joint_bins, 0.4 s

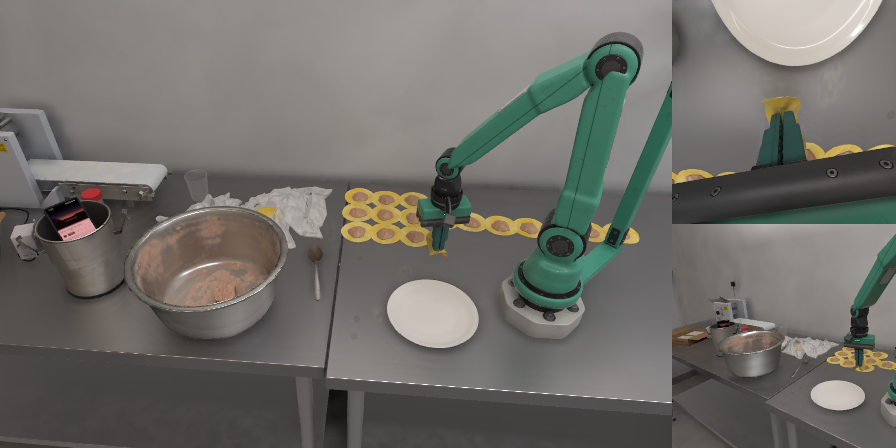R joints -20 -2 144 37 52, 233 84 89, 0 0 -100, 54 84 0, 2. Camera -291 827 822, 61 -50 -61, -64 -77 -1

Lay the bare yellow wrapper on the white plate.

61 134 129 121 245 0
